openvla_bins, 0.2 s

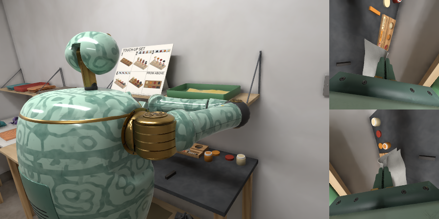R 77 84 991, 49 49 72, -39 86 -33, 2. L -69 67 1102, 49 50 72, 39 -86 33, 2. Base. Camera 613, -9 -95 -28

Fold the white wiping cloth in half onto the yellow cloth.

140 109 116 138 128 120 0 140 109 116 137 130 122 0 128 128 128
